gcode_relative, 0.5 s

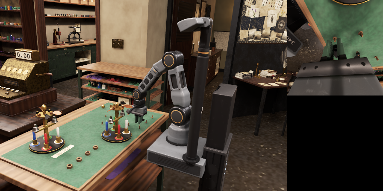R 365 -61 74, 0 0 -100, 100 -5 0, 13. Base. Camera -301 1276 731, 41 -86 -30, -90 -44 4

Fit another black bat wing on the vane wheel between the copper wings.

G91 G1 X14.5 Y30.7 Z104.4 A-0.7 B0.2 C-32.3 S0.0
